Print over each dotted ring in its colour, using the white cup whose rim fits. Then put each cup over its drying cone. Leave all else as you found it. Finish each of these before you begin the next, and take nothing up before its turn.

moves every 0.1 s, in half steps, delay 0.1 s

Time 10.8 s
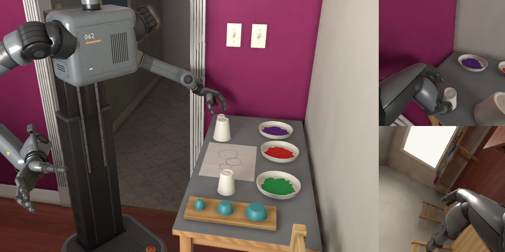C526 R402637455581494442445525420096t517487622i529606623m506607625r482607621e309601541 L532682674534584458422500438053t517487623i527418625m506418625r487460567e416606679

L512528487t500491499i500505499m500506499r500500499
L503514493t500505500i500499500m500500501r500500501
hold
L500500500t500506501
Lm500499500
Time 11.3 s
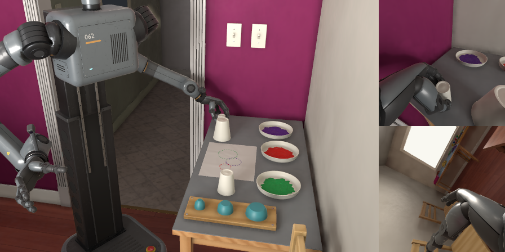C526 R402637454581494442445525420096t517487622i529606623m506607625r482607621e309601541 L534689671534584458422500438046t517484623i526421624m506421625r487460566e420610679

Lt500497500i500503500m500504499
Lt500494500i500505500m500506499
Lm500505500
Lt500496500i500505500m500505500
Lt500496500i500504500m500504500
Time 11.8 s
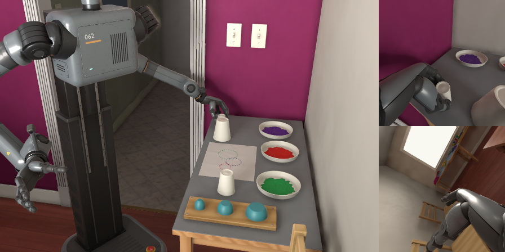C526 R402637454581494442445525420096t517487622i529606623m506607625r482607621e309601541 L535689671534584458422500438040t517481623i526425624m506425624r487460567e420610679

Li500504500m500505500
Lt500501500i500504500m500499500
Li500504500m500499500
Lt500498500i500499500m500501500
Lt500493499i500501500m500504499r500500499
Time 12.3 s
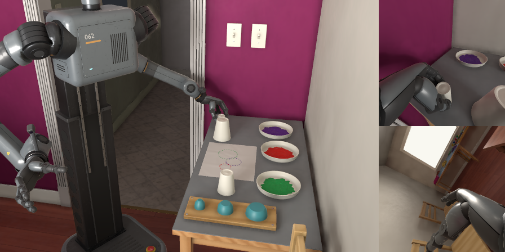C526 R402637454581494442445525420096t517487622i529606623m506607625r482607621e309601541 L535689671534584458422500438037t517482624i526430625m506427625r487460567e420610679

L500498500t500491499m500505499r500500497
L500490500t500493499
L500480500i500503499r500500497
L505464495500502500500r500500497
L512450487500504500500r500500497
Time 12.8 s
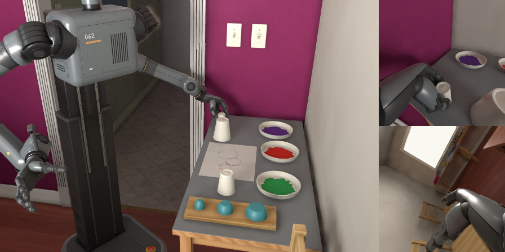C526 R402637455581494442445525420096t517487622i529606623m506607625r482607621e309601541 L535687670534584458422500438034t517479623i526429625m506428625r487460564e420610678

L528450468500506500500r500500497
L548456447500510500500r500499498
L561470432500512500500t501494499r500499498
L566480425500512500500m500504499e556546484
L569488420500514500500r500499498e564546482
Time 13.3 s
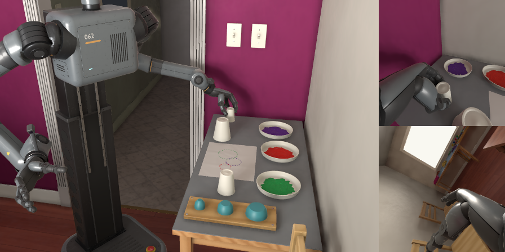C526 R402637454581494442445525420096t517487622i529606623m506607625r482607621e309601541 L546675658530584455417500444034t517479623i526430624m506428625r487459559e424614677

L569492422502514500500e572540485
L569496422502514500500e577532486
L567498422500514500500e580528483
L567498420500516500500e582524481
L569500420500516500500e583522476
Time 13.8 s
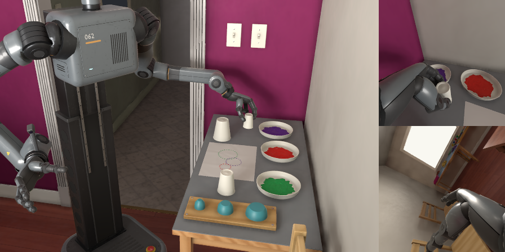C526 R402637455581494442445525420096t517487622i529606623m506607625r482607621e309601541 L565674636523584452410500456033t517479623i526430624m506429625r487458558e444624673

L567500422500514500500e584516472
L567500422500514500500e583512468
L567504422500514500500e582508462
L565508423500512498500e581506456
L561512430500510498500e572502456
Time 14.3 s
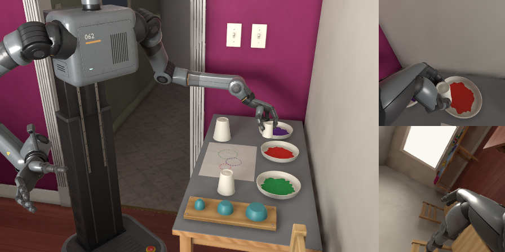C526 R402637454581494442445525420096t517487622i529606623m506607625r482607621e309601541 L583675614516584449405499469033t517479623i526430624m506429625r487458558e467628665

L551516442502508500500e561500459
L533520460
L516518480500502498500
L505512495
hold
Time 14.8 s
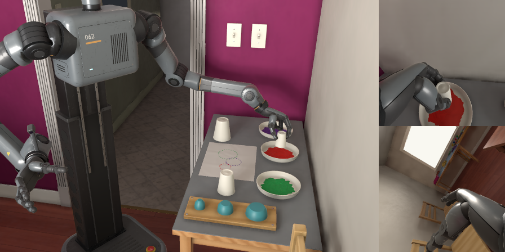C526 R402637454581494442445525420096t517487622i529606623m506607625r482607621e309601541 L593680603514584448403500475033t517479623i526430624m506429625r487458558e481628656

L500500500500500500500
hold
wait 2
L498510498
L495522497
L497532496
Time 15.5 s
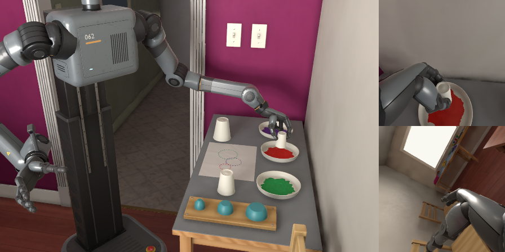C526 R402637454581494442445525420096t517487622i529606623m506607625r482607621e309601541 L593681603514584448403500475033t517479623i526430624m506429625r487458558e482628655

L500536498
L500532498
L500522500
hold
hold
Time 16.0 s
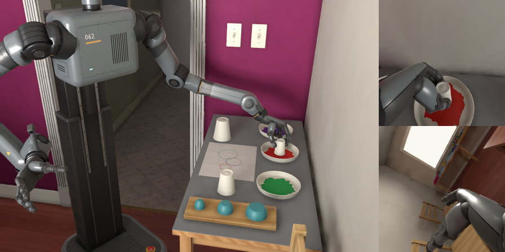C526 R402637454581494442445525420096t517487622i529606623m506607625r482607621e309601541 L593689602514584448403500475033t517479623i526430624m506429625r487458558e482629653

hold
L500502500
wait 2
L500492500
L498482500
L493468497500502500500
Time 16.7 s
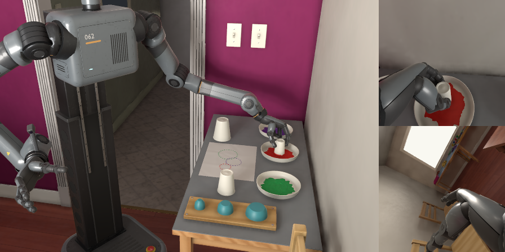C526 R402637454581494442445525420096t517487622i529606623m506607625r482607621e309601541 L593688602514584448403500475033t517479623i526430624m506429624r487458558e482629653

L484462493500504500500
L460464484500508500500
L435470473500512500500t499494499
L417480464500516500500
L410486462500518500500e448504525
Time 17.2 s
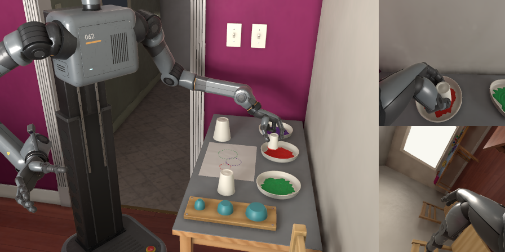C526 R402637454581494442445525420096t517487622i529606623m506607625r482607621e309601541 L582679598510585448402501481033t517479623i526430624m506429625r487458558e476629659

L408494460498520502500e449502521
L408498460498522502500e454498522
L408500462500522500500e458494523
L408504460500522500500e460494523
L410506460498522500500e463494518
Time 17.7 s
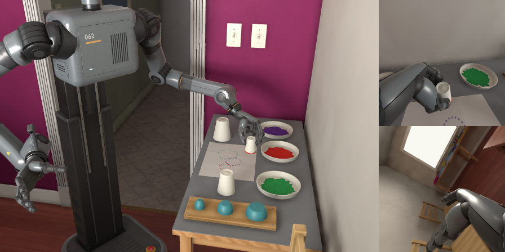C526 R402637454581494442445525420096t517487622i529606623m506607625r482607621e309601541 L559678588501585447400500498033t516479623i526430624m506429625r487458558e462629665

L410508462498520500500e464494516
L417514466500516502500e468496511
L433520471500514502500e475498505
L457522480500510500500
L478522490498506500500
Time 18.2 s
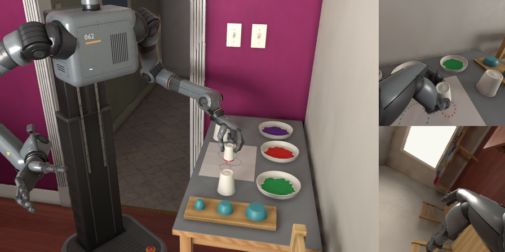C526 R402637454581494442445525420096t517487622i529606623m506607625r482607621e309601541 L535682577492585447401500516033t516479623i526430624m506429625r487458558e453628669

L491514498
hold
Lt501494499
hold
hold
L500510500
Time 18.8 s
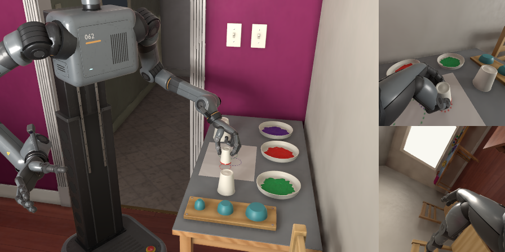C526 R402637454581494442445525420096t517487622i529606623m506607625r482607621e309601541 L533684577491584447402500518033t517479623i526430624m506429625r487458558e452628669

L498520500
L498524500
L498522500
L500518500
L500514500
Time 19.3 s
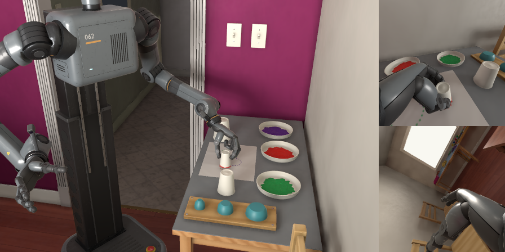C526 R402637454581494442445525420096t517487622i529606623m506607625r482607621e309601541 L533689577491584447402500517033t517479623i526430624m506429625r487458558e453628669

L500508500
hold
hold
hold
L500496500
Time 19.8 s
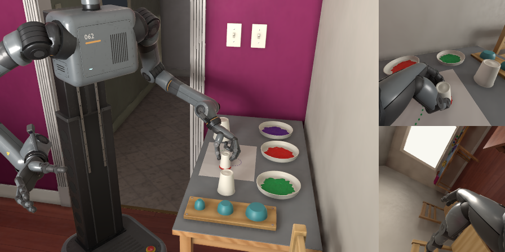C526 R402637454581494442445525420096t517487622i529606623m506607625r482607621e309601541 L533690577491584447402500517033t517479623i526430624m506429624r487458558e454628668

L500484502
L505468503502498500500
L516454507502496500500e492500500
L540452516500492500500e505502497
L567460527500488500500e523502495
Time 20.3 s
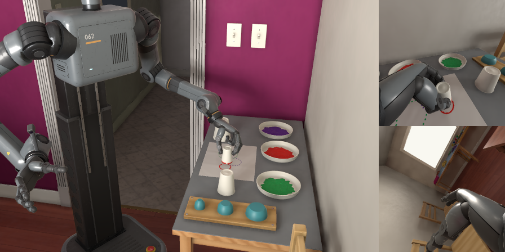C526 R402637454581494442445525420096t517487622i529606623m506607625r482607621e309601541 L535682578492585447401500515033t517479623i526430624m506429624r487458558e453628669

L585472535500484500500e535502493
L592484538500480500500e538504488
L594490539500480500500e541506483
L596494539500480500500e543506479
L594498539500478500500
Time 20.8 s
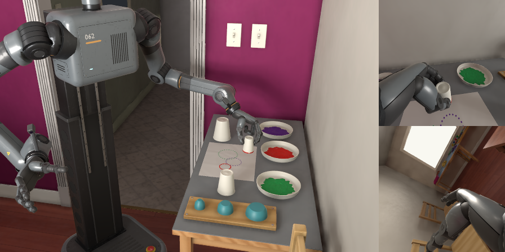C526 R402637455581494442445525420096t517487622i529606623m506607625r482607621e309601541 L559677588500584446400500499033t517479623i526430624m506429624r487458558e462628666

L594504539500478498500
L594508539500480498500
L592512538502480500500e551500469
L583522534502482500500e546502466
L569532528502486498500e542498469
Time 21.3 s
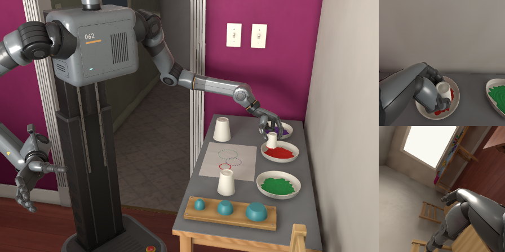C526 R402637455581494442445525420096t517487622i529606623m506607625r482607621e309601541 L585679599510584447402499480033t517479623i526430624m506429625r487458558e475628660

L543540518502492498500e530498475
L520542508500496500500e516502480
L505534503500498500500
L500522500
L498512498
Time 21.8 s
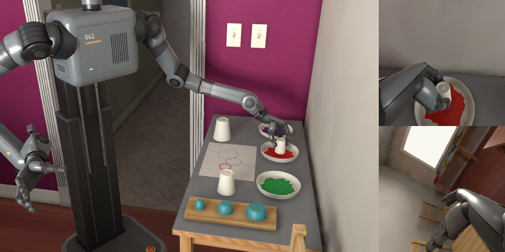C526 R402637454581494442445525420096t517487622i529606623m506607625r482607621e309601541 L593688602513584448403500475033t517479623i526430624m506429625r487458558e483628654

hold
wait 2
L500500500t500496500m500503499
Lt500499500i500501500m500501500
L500498500t500501500i500499500m500499500
L500496500t500501500i500498500m500498500
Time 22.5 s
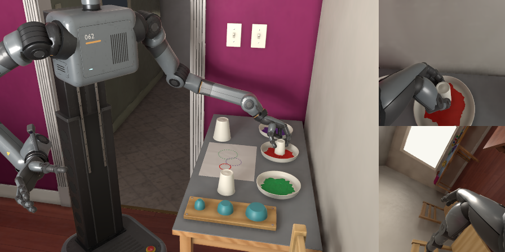C526 R402637454581494442445525420096t517487622i529606623m506607625r482607621e309601541 L593689602513584448403500475034t517480624i526430624m506429625r487458558e483629653

L500494502t500502500i500498500m500498500
L500492502t500502500i500497500m500497500
L500484502t500505500i501494500m500494500r500500501
L499476504t500511500i501488500m500489500r500501505
L494462511t500515500i502484500m500485500r500502506
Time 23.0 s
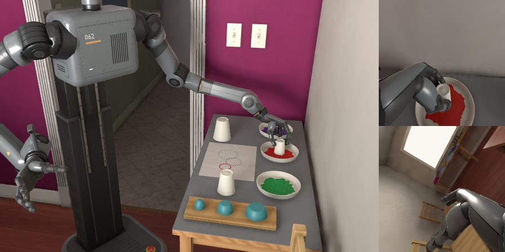C526 R402637454581494442445525420096t517487622i529606623m506607625r482607621e309601541 L593686602514584448403500475044t517484624i526424624m506423625r487458558e482628654

L484450520500498500500t500518500i502482501m500482500r500501506
L462444533500494500500t500516500i502483500m500483500r500501504e454500536
L440450547500492500500t500511500r500500503e433502543
L426462556500490500500e418498546
L418472558500490500500e411494543
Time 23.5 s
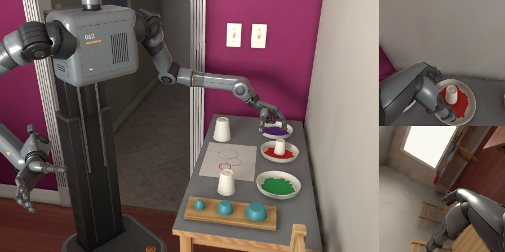C526 R402637454581494442445525420096t517487622i529606623m506607625r482607621e309601541 L583673611517585449405501470090t517506624i528401625m506400625r487460566e473628663

L416480559500488502500e406492538
L414486559500488502500e405488532
L414490557500488502500e403482525
L414490559500488500500e400474521
L414490557498488500500e401468517
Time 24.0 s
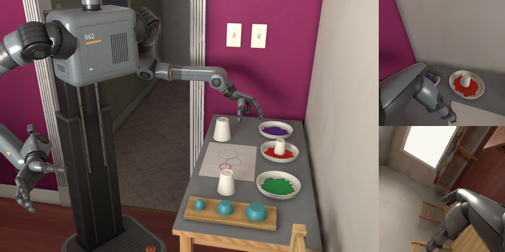C526 R402637454581494442445525420096t517487622i529606623m506607625r482607621e309601541 L562669626521585452408500460091t517507624i528400624m506399625r487460566e447625672

L414492557498488502500e402462512
L416492559500488502500e406456508
L416492559500490500500e407448505
L423492553500492500500
L434494545500492500500
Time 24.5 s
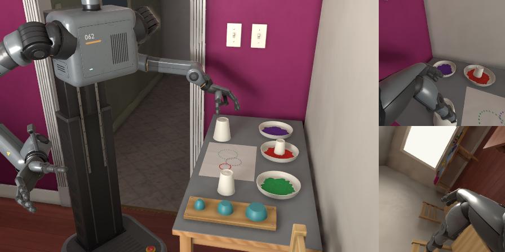C526 R402637454581494442445525420096t517487622i529606623m506607625r482607621e309602541 L537665643527585455414501449091t517507624i528400624m506399625r487460566e420614675

L452496533
L472498520
L488500509
L496502503500498502500
hold
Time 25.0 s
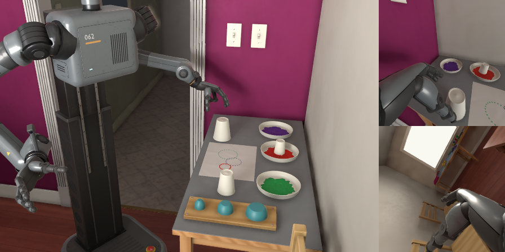C526 R402637455581494442445525420096t517487622i529606623m506607625r482607621e309602541 L527664650528585456415501447091t517507624i528400624m506399625r487460566e409603676

L502500500500500500500
hold
hold
L503510495t500498500i500504500m500502500
L508522488t500496500i499506500m500505500
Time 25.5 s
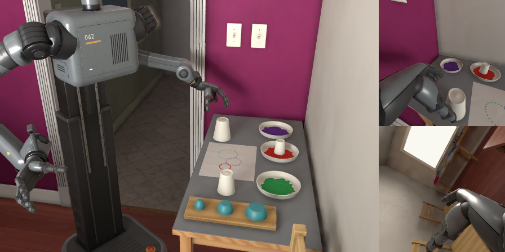C526 R402637455581494442445525420096t517487622i529606623m506607625r482607621e309602541 L528665650528585456416500446091t517507624i528400624m506400625r487460566e409604676

L516542480498500500500t500496500i499506500
L520556471t500496500i499505500m500505500
L522560469t500496500m500505500
L519554472
L512540479t500499500i500501500m500500499
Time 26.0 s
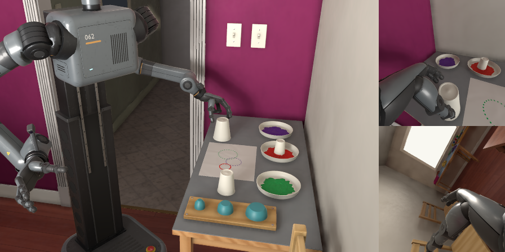C526 R402637454581494442445525420096t517487622i529606623m506607625r482607621e309601541 L532676644528585455415500447078t517501624i528408625m506406625r487460566e414613672

L507524486t500497500i500503500m500501500r500500499
L503510493t500499500i500501500r500500501
Lt500499500i500501500m500502500r500500501
L500500500i500499500m500501500r500500501
hold
Lt500499499i500504500m500503500
Lt500497499i499506500m500505500
Lt500496500m500505500
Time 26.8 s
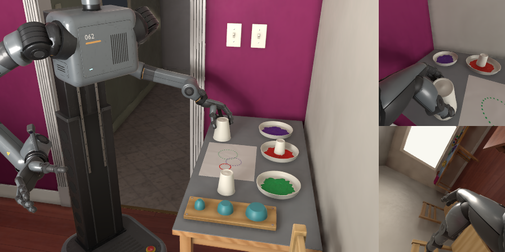C526 R402637454581494442445525420096t517487622i529606623m506607625r482607621e309602541 L534682641528585455416500446073t517498624i528410625m506409624r487460567e416617669

Lt499494500i499505500m500505500
Lt499494500i499505500m500505500
Li499505500m500505500
Lt501500500i500505500m500501500
Lt500499500i500501500
Lt501494500i500501500m500502500r500500499
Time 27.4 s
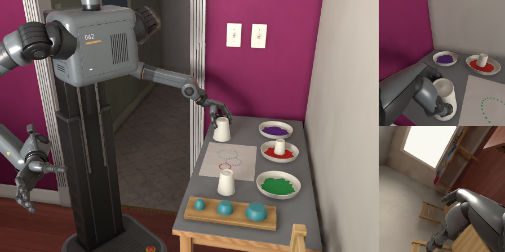C526 R402637454581494442445525420096t517487622i529606623m506607625r482607621e309602541 L534682641528585455416500446058t517493623i527420625m506416625r487460567e416617669

Lt500491500i500502500m500503500r500500497
hold
L500490502t500492500i500504500m500504499r500500497e497500495
L502478500r500500497
L504464491500502500500r500500497
L510456478500504500500r500500497
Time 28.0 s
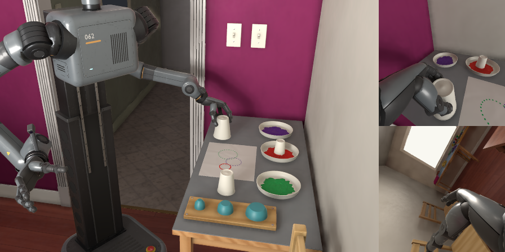C526 R402637454581494442445525420096t517487622i529606623m506607625r482607621e309601541 L534679640528585455415500447055t517490624i527420625m506417624r487460563e416617668

L522458450500508500500
L535466423500512500500r500499497
L544478407500516500500e565530507
L545486403500518500500e587520527
L545492403500518500500e591524514
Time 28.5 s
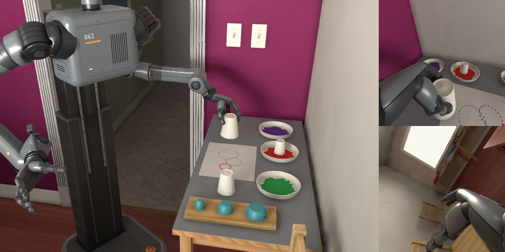C526 R402637454581494442445525420096t517487622i529606623m506607625r482607621e309601541 L542670622523585452410500456055t517490624i527420625m506417624r487459559e424622668

L544496401500520500500e585532488
L544498401500520500500
L544498401500520500500
L546498400500520500500
L546498400500520500500e583522458
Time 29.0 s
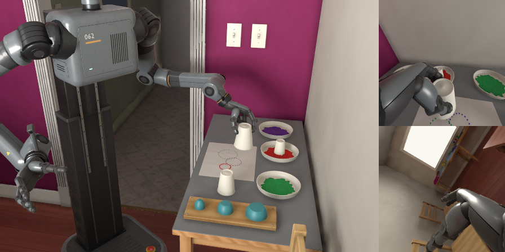C526 R402637454581494442445525420096t517487622i529606623m506607625r482607621e309601541 L553670597515585449404500471054t517490624i527420625m506417624r487459558e448629665

L544498401500520498500e581518450
L544498401500520498500e581512448
L544498401500520500500e582504444
L544498401500520500500e579498440
L546500400500518498500e576494435
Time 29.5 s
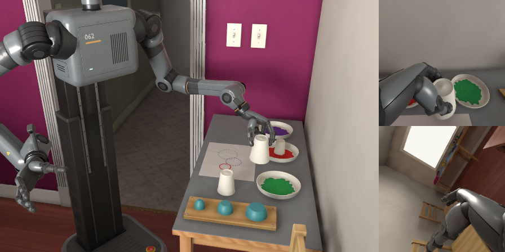C526 R402637454581494442445525420096t517487622i529606623m506607625r482607621e309601541 L567670567504585447400499492054t517489624i527420625m506417624r487459558e471633652

L545502403500516498500e569490432
L542506407500516500500e563486430
L536510419500512500500
L525514444500508500500
L514514470500504498500
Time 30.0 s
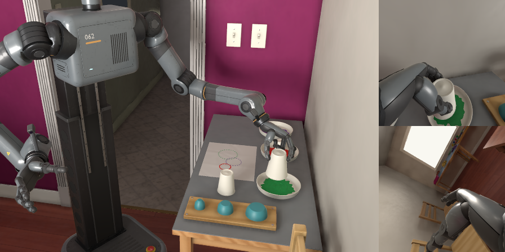C526 R402637454581494442445525420096t517487622i529606623m506607625r482607621e309601541 L578671543496585447400499507054t517489624i527420625m506417624r487459558e490630634

L504510489
L500502498
hold
hold
hold
L497510496
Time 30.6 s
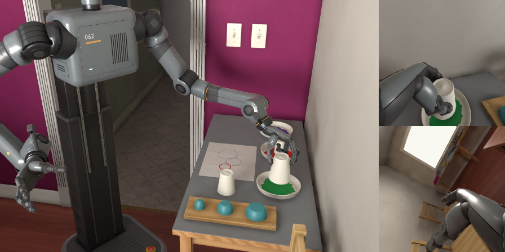C526 R402637454581494442445525420096t517487622i529606623m506607625r482607621e309601541 L579673540496585447400500508054t517489624i527420625m506417624r487459558e493629630

L494522493e506496499
L496532493e511492502
L499536496
L500532498500500502500
L500522500
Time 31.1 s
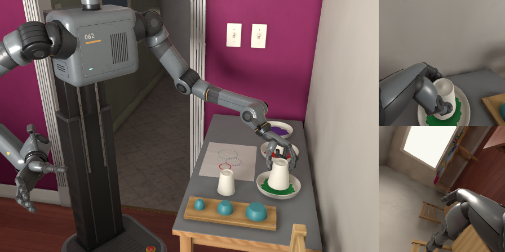C526 R402637454581494442445525420096t517487622i529606623m506607625r482607621e309601541 L578678539496585447400500508054t517489624i527420625m506417624r487459558e494628630

L498510500
hold
hold
hold
L500492500
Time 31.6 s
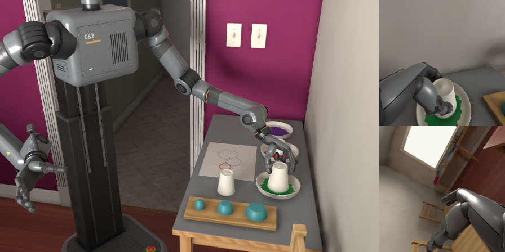C526 R402637455581494442445525420096t517487622i529606623m506607625r482607621e309601541 L578682539496585447400500508054t517489624i527420625m506417624r487459558e494628629

L498480502
L494466509
L487460523
L470464549500498500500e468512554
L452472573e450516574
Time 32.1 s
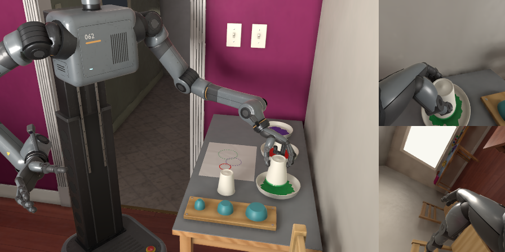C526 R402637454581494442445525420096t517487622i529606623m506607625r482607621e309601541 L576676541496585448400500508054t517489624i527420625m506417624r487459558e493628634

L443482588498496500500e440512584
L442488592498496500500e437504587
L440496592500496500500e434496583
L439500590500494502500e429490580
L440502592e427482579
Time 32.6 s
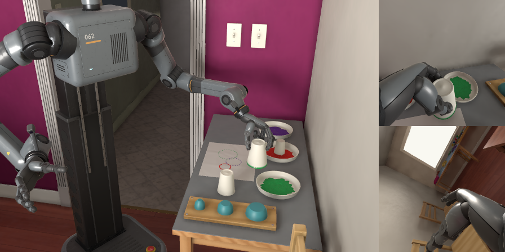C526 R402637455581494442445525420096t517487622i529606623m506607625r482607621e309601541 L560671567499585447400500503054t517489624i527420625m506417624r487459558e477630655

L440502592498496500500e424474575
L440504592500494500500e423468571
L440510592t499494500m500503501r500499499e424462565
L446516583500496502500
L452522573
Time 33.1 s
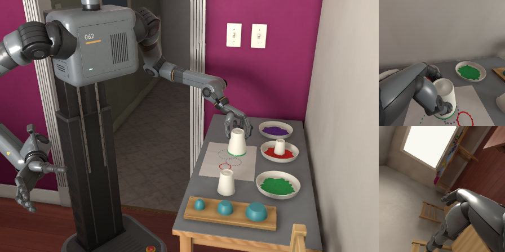C526 R402637455581494442445525420096t517487622i529606623m506607625r482607621e309601541 L544672592501585448400500498054t516489624i527420625m506417625r487458558e456623675

L469526547498498500500
L485524524
L496516509
hold
L500500500
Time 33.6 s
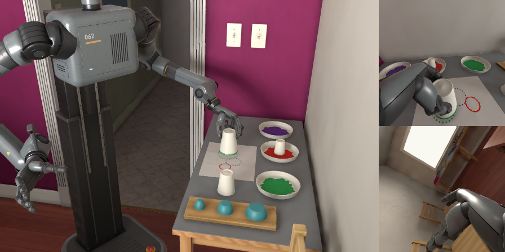C526 R402637454581494442445525420096t517487622i529606623m506607625r482607621e309601541 L538677601501585447400500497054t515489624i527420625m506417625r487458557e447616682

hold
Lt502494500m500503499
hold
hold
L496504503504500501500
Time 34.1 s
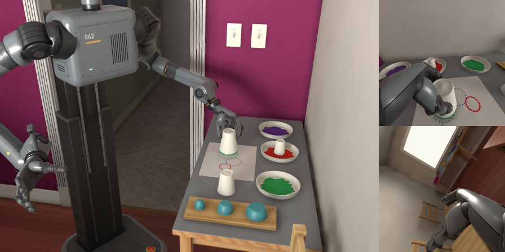C526 R402637454581494442445525420096t517487622i529606623m506607625r482607621e309601541 L538677601501585447400500497054t516489624i527420625m506417625r487458557e447616682

L493510508506500501500
L495514505
L496516503
L500516500
L500514500
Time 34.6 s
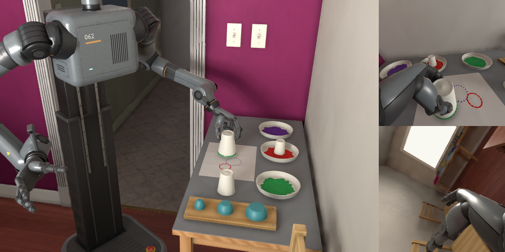C526 R402637454581494442445525420096t517487622i529606623m506607625r482607621e309601541 L537680602501586449400499497054t517489624i527420625m506418625r487458557e447617682

L500508500
hold
hold
L500502500
L500504500
hold
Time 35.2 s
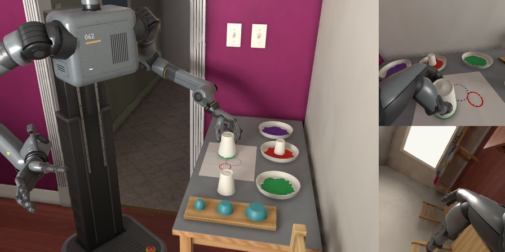C526 R402637454581494442445525420096t517487622i529606623m506607625r482607621e309601541 L537682602501586449400499497054t517489624i527420625m506418625r487458557e447617681

hold
hold
L500504500
L500506500
L500506500
Lt499494500
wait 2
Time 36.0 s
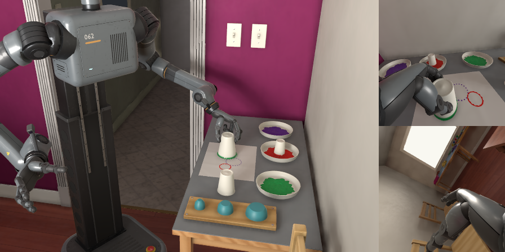C526 R402637454581494442445525420096t517487622i529606623m506607625r482607621e309601541 L537683602501586449400500497054t517489624i527420625m506418625r487458557e447617681

L500494500
L502482498
L508464490
L515452476e508510490
L530454451500502500500e531528473
